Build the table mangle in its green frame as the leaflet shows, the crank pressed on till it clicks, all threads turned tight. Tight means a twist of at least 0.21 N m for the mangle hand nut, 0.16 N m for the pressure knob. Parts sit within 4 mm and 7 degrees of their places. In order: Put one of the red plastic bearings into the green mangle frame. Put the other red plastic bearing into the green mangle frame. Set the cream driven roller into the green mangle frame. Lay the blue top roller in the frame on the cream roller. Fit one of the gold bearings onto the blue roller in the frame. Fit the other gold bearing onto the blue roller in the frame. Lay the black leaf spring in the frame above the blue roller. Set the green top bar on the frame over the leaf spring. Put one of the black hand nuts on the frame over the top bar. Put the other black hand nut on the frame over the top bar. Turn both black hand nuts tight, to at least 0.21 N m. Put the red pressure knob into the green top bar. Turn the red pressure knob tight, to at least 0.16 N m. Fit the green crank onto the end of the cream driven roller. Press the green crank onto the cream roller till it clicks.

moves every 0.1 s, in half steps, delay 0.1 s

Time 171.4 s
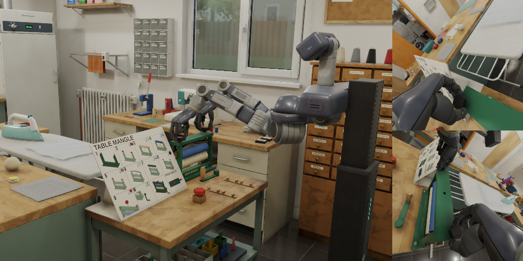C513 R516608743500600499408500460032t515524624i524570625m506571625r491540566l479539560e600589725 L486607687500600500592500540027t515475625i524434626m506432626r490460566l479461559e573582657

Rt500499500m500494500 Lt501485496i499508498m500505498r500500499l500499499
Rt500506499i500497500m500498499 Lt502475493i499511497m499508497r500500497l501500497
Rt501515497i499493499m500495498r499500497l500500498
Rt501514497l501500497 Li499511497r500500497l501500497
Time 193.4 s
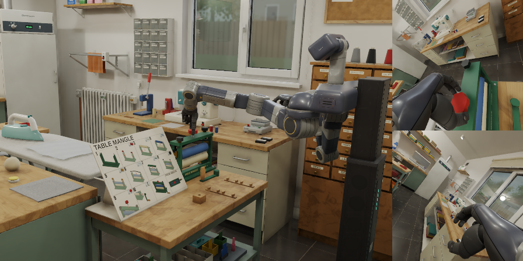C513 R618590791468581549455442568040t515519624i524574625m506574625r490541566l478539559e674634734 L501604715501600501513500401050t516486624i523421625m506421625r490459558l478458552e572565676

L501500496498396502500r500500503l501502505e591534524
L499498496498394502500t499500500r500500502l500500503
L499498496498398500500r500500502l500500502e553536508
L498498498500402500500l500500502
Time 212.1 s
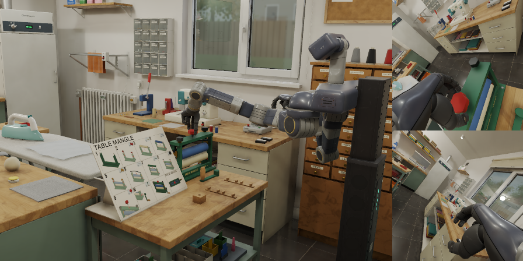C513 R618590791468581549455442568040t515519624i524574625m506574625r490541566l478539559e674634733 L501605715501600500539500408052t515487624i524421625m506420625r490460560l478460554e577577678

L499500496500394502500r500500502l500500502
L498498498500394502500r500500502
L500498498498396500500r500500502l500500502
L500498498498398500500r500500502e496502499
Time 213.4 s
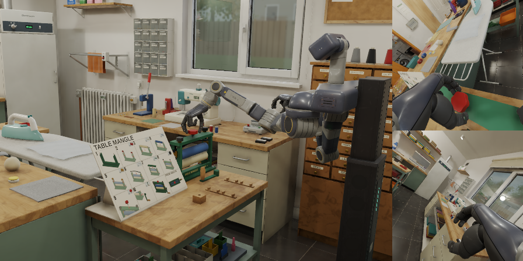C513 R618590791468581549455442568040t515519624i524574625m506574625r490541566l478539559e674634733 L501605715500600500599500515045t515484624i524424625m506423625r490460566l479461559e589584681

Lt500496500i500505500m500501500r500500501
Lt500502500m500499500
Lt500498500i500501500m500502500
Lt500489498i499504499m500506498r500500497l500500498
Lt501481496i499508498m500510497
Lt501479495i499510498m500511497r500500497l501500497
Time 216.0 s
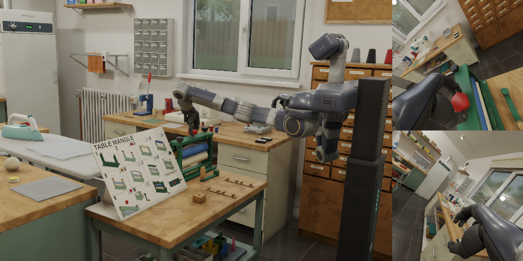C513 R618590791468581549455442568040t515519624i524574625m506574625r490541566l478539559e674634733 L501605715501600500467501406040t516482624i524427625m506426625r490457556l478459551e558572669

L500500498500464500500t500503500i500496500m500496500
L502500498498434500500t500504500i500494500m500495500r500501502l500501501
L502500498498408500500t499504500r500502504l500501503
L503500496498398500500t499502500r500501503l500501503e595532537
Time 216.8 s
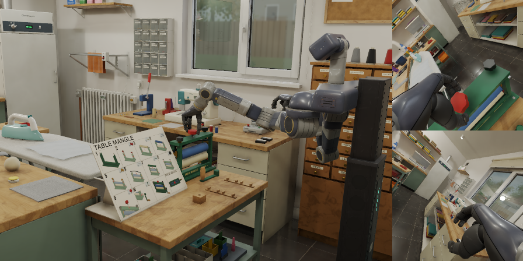C513 R618590791468581549455442568040t515519624i524574625m506574625r490541566l478539559e674634733 L501605715502600500573499431052t516487624i524420625m506420625r490460563l479461557e585582680

L500500498498396502500r500500502l500500502
L500498498500396500500
L498498498500410502500
L497498495500450502500r500500501
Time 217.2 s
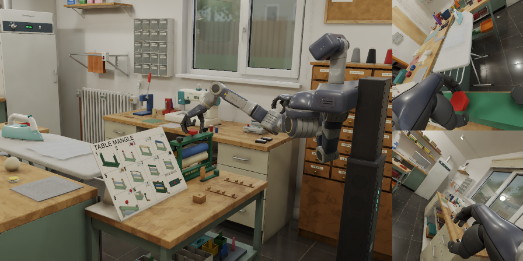C513 R618590791468581549455442568040t515519624i524574625m506574625r490541566l478539559e674634733 L501605715501600500600499501052t515487624i524420625m507419625r490459565l478460559e591586681

L499500496500484500500
hold
hold
Lt500493500i500507500m500507500
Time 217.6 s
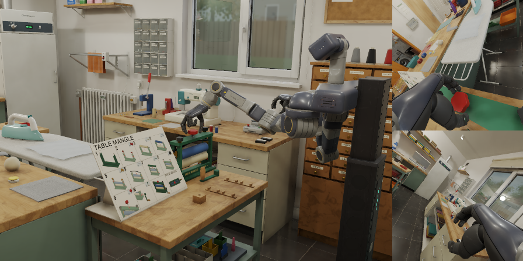C513 R618590791468581549455442568040t515519624i524574625m506574625r490541566l478539559e674634733 L501605715500600500599500516052t515487624i524420625m507419625r490459566l478460559e588585681

Lt500498500i500501500m500502500
Lt500492499i499504499m500503499r500500499
Lt499496500i500505500m500505500r500501500
Li500505500m500505500
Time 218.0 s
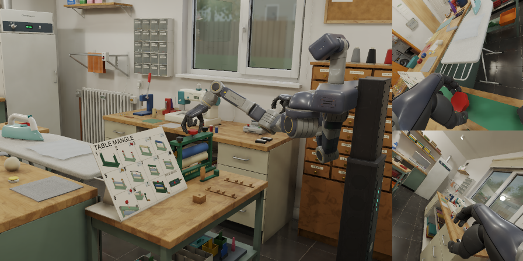C513 R618590791468581549455442568040t515519624i524574625m506574625r490541566l478539559e674634733 L501605715500600500599500515043t516482624i524424625m507423625r490460566l478460559e588585680

Lt500502500i500499500m500501500
Lt500492499i499501500m499502499r500499499
Lt501484497i499506499m499505498r500500497l501500498
Lt502478495i499510498m499509497
L501498496r500500497l501500497
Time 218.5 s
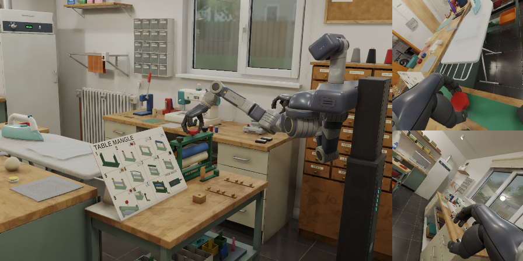C513 R618590791468581549455442568040t515519624i524574625m506574625r490541566l478539559e674634733 L501605715500600500599500515039t515479624i524426625m506425625r490460564l479460558e588585681

L501498496500516500500t501479495i499511498m500511497r500500497
L501498496500558500500r500500497l500500498
L501498496502592500500r500500497l500500498e504516499
L501498496502604500500r500500497l500499498
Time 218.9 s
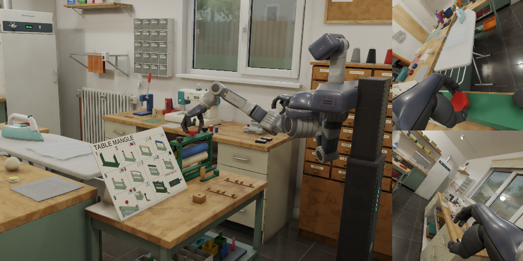C513 R618590791468581549455442568040t515519624i524574625m506574625r490541566l478539559e674634733 L501605715501600500599499487038t516479624i524427625m506425625r490460561l479460555e590586681

L501498496500606500500
L500498498500608500500r500499498l500499498
L500498498502610500500
L500498498502612500500e418462479
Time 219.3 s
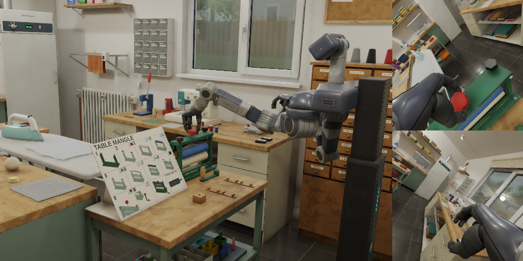C513 R618590791468581549455442568040t515519624i524574625m506574625r490541566l478539559e674634733 L501605715501600499560499420038t515479624i524427625m506426625r490460558l479459553e584585680

L500498498502610500500r499499499l500499498e411448472
L500498500502602500500
L500498500502594500500
L502498498502566500500t499478495i499509498m500509498r500499499
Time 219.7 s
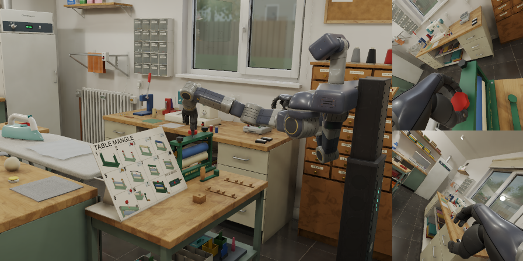C513 R618590791468581549455442568040t515519624i524574625m506574625r490541566l478539559e674634733 L501605715500600500486500401038t517480624i524427625m506427625r490459557l478458551e566576674

L502498498502530500500
hold
hold
Lt498479495r500499500
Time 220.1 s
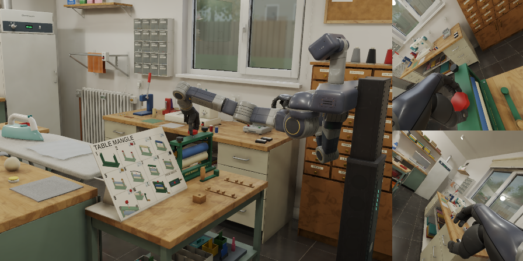C513 R618590791468581549455442568040t515519624i524574625m506574625r490541566l478539559e674634733 L501605715500600500465501406038t517480624i524427625m506426625r490458556l478458551e558573669

L502498500500498500500t499490498i499504499m500504499
L502498500500494500500t501500500i500499500m500499500r500501500
L502500500500488500500t500502500i500498500m500498500r500501500
L502500498498476500500t500502500i500497500m500497500
L502500498498446500500t500503500i500496500m500496500e554516533
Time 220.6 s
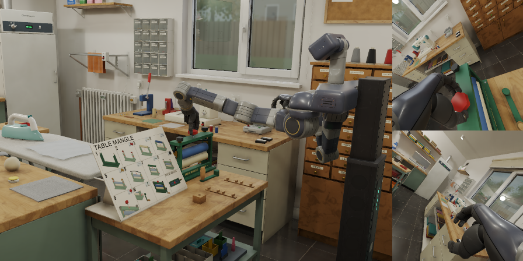C513 R618590791468581549455442568040t515519624i524574625m506574625r490541566l478539559e674634733 L501605715500600501469501405042t517482625i524426625m506425625r490458556l478458551e559574669

L502500498498416500500t500505500i500495500m500495500r500501502l500501502
L505500497498400500500t499504500r500501504l500501503
L503500496498396500500l501502506e590534530
L501500496500394500500t499500500r500500506l500501504
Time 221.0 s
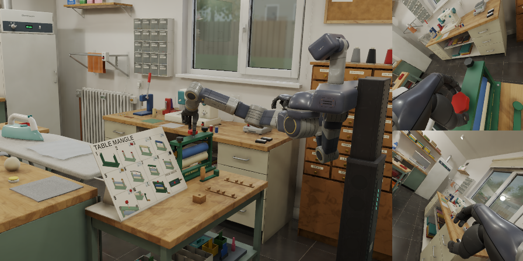C513 R618590791468581549455442568040t515519624i524574625m506574625r490541566l478539559e674634733 L501605715501600500524500403051t516487625i524421625m506420625r490459558l478459552e574579677

L501500496500394500500
L500498498498394500500r500500504l500500502
L500498498498394500500e530514503
L500498498498394502500r500500502
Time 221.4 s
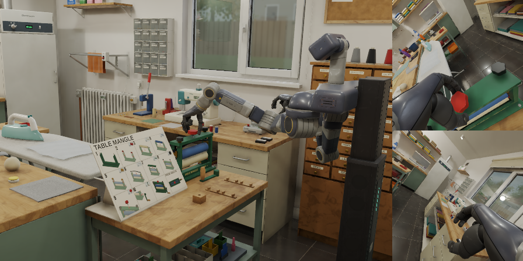C513 R618590791468581549455442568040t515519624i524574625m506574625r490541566l478539559e674634733 L501605715501600500586499448052t515487625i524420625m506420625r490459564l478460557e589586680

L500498498498398502500l500500502
L499498496500432502500
hold
L501498496500496500500l501501501
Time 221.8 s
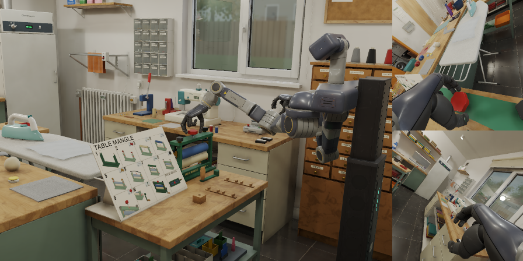C513 R618590791468581549455442568040t515519624i524574625m506574625r490541566l478539559e674634733 L501605715500600500599500514052t515487625i524420625m506419625r490459566l478460559e588586680

L501498496
hold
Lt500496500i500503500m500503500
Lt500489500i500510500m500511500
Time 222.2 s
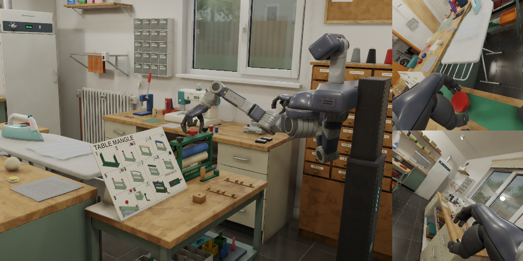C513 R618590791468581549455442568040t515519624i524574625m506574625r490541566l478539559e674634733 L501605715500600500599500515052t515487625i524420625m506420625r490460566l479461560e588586680

Lt500495500i500502500m500502500l500500499
Lt500499500i500501500m500502500l500499500
Lt500495499i500502500m500503499
Lt501486497i499508499m500508498r500500497l500499498
Lt501479495i499511498m500511497
Lt501479495i499511498m500511497r500500497
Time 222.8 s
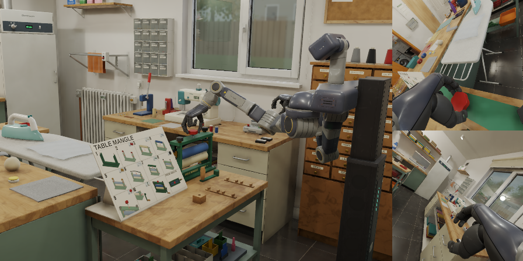C513 R618590791468581549455442568040t515519624i524574625m506574625r490541566l478539559e674634733 L501605715500600500599500515039t515480624i524426625m506425625r490459565l479460558e588586680

L500498498500506500500t501479495i499511498m500512497r500500497l501500498
L500500498500540500500r500500497l501499498
L502500498502580498500r500500497l501499498e507522497
L503500496502600500500m499511497r500500497l500500498
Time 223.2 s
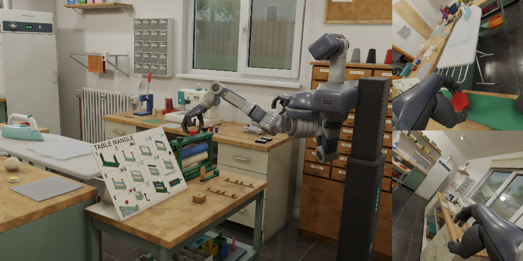C513 R618590791468581549455442568040t515519624i524574625m506574625r490541566l478539559e674634733 L501605715501600500600499495038t515479624i524427625m507426625r490459561l479460556e589587680

L500500498500606500500
L500500498500608500500r500499497l500500498
L500500498502610500500
L500500498502612500500e424462484
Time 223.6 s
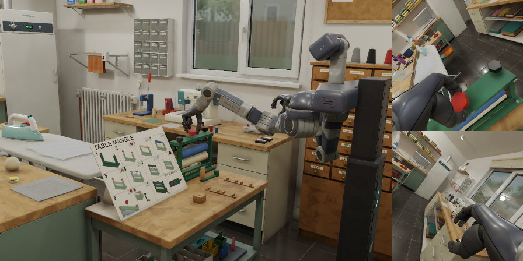C513 R618590791468581549455442568040t515519624i524574625m506574625r490541566l478539559e674634733 L501605715501600500567499426038t515480624i524427625m506427625r491459558l479459553e585587679

L500500498502612500500r499499499l500499498e415450477
L500498498502606500500
L500498498502596500500
L502498498502578500500i499509498m500509497r500499499
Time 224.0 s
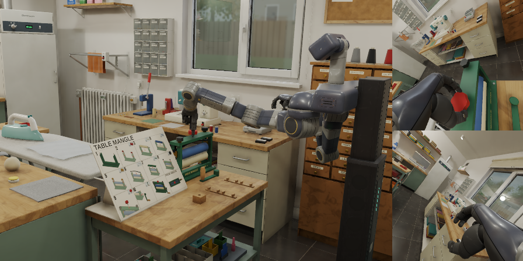C513 R618590791468581549455442568040t515519624i524574625m506574625r490541566l478539559e674634733 L501605715501600500493500400038t516480624i524428625m506427625r490458557l478458552e567578674

L502498498502544500500
hold
L502498498500502500500
hold
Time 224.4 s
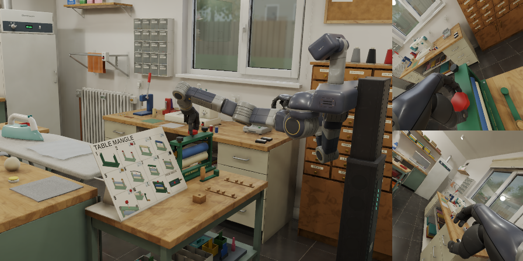C513 R618590791468581549455442568040t515519624i524574625m506574625r490541566l478539559e674634733 L501605715501600500465501406038t516480624i524428625m506427625r490457556l478458551e557574668

hold
L502498498500498500500t499485497i499506499m500506498
L502500498500494500500t500497500i500501500m500501500
L502500498500488500500t500501500i500499500m500499500e515502508
L502500498500476500500t501502500i500497500m500498500
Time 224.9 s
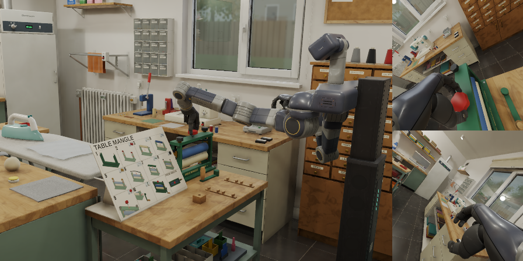C513 R618590791468581549455442568040t515519624i524574625m506574625r490541566l478539559e674634733 L501605715501600500467500406039t516481624i524427625m506427625r490457556l478458551e557574668

L500500498500446500500t501503500i500496500m500497500
L500500498500416500500t501504500i500494500m500495500r500500501l500500501e581536541
L502498498500400502500t500504500m500495500r500500503l500501501
L503498496498396500500t499502500r500501503l501502505e588534530
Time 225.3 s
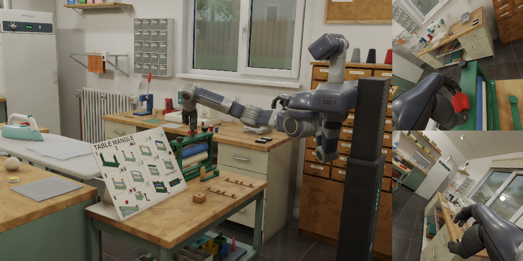C513 R617590791468581549455442568040t515519624i524574625m506574625r490541566l478539559e674634733 L501606715501600500505500400047t516485625i524423625m506423625r490457556l478458551e569578675

L501498496498396500500r500502507l500501503
L499500496498394500500l501502504
L499500496498394502500r500500504l501502503e552526506
L500498498500394502500m501500500r500500502
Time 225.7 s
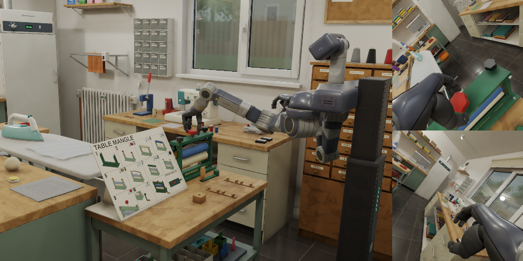C513 R618590791468581549455442568040t515519624i524574625m506574625r490541566l478539559e674634733 L501606715502600500574499433052t515487625i524420625m506420625r490459563l478460555e586586680

L500498500500394502500r500500502l500500502
L500498498498400500500
L499498496500434502500
L499498496500474502500l500499501
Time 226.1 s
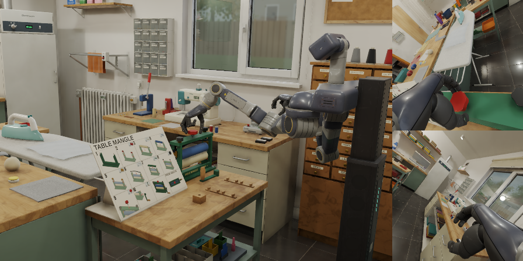C513 R618590791468581549455442568040t515519624i524574625m506574625r490541566l478539559e674634733 L501606716501600500600499504052t515487625i524420625m507420625r490459565l479462558e588587680

hold
hold
Lt500497500i500503500m500503500
Lt500489500i500510500m500511500
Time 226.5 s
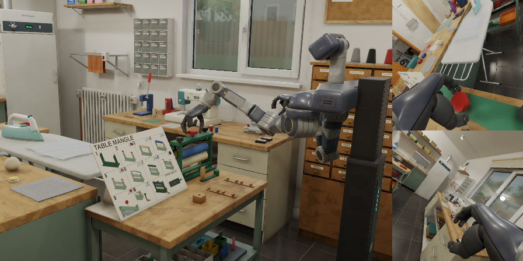C513 R618590791468581549455442568040t515519624i524574625m506574625r490541566l478539559e674634733 L501605715500600500599500515052t515487625i524420625m507420625r490459566l479461559e587587680

Lt500495500i500502500m500502500
Lt500499500i500502500m500502500
Lt500496499i499503499m500503499
L501498496t501487497i499508499m499508498r500500498l500500498
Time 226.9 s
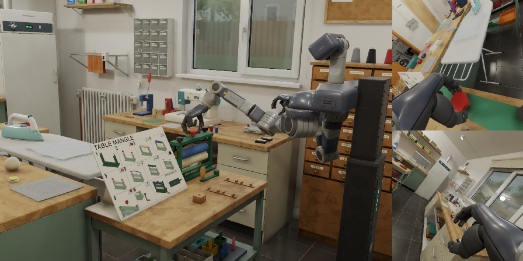C513 R618590791468581549455442568040t515519624i524574625m506574625r490541566l478539559e674634733 L501605715500600500599500515041t515481624i524425625m507425625r490459566l479461559e587587680

Lt501479495i499511498m499511497r500500497l501500497
Lt501479495i499511498m499511497
L501498496500504500500t501479495i499511498m500511497r500500497l501499497
L501498496502540500500r500500497e514504502
L501498496502580498500l500500498e510518498
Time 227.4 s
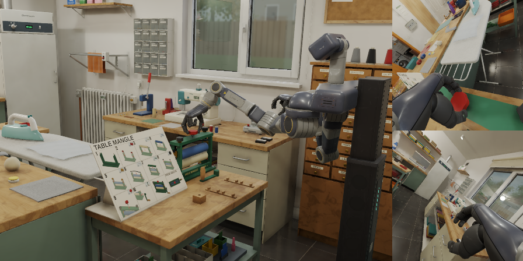C513 R618590791468581549455442568040t515519624i524574625m506574625r490541566l478539559e674634733 L501606715500600500600500510038t516480624i524427625m506426625r490459562l479460556e587587680

L503498496500600500500r500500497l500500498
L500498498500606502500
L500498498502608500500r500499497l500499498
L500498498502610500500
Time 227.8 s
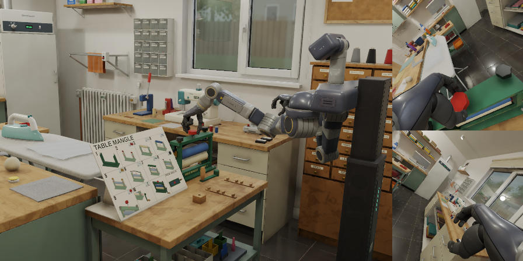C513 R618590791468581549455442568040t515519624i524574625m506574625r490541566l478539559e674634733 L501606715501600500580499440038t515480624i524427625m506426625r490460559l479460553e587589680

L500498498500612500500
L500498498500612500500r499499498l500499499e411450476
L500498498502604500500
L500498498502596500500
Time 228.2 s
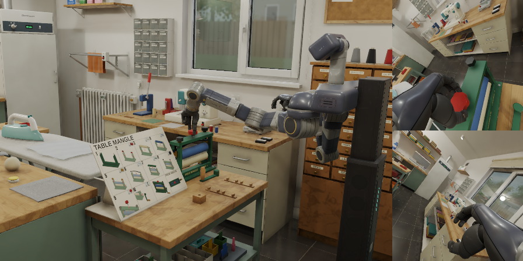C513 R618590791468581549455442568040t515519624i524574625m506574625r490541566l478539559e674634733 L501606715501600499511499401038t516480624i524428625m506427625r490458557l478459552e572582676

L500498498502580500500
L502498498502546500500
Lt499478495r500499499l500500499
L502498498
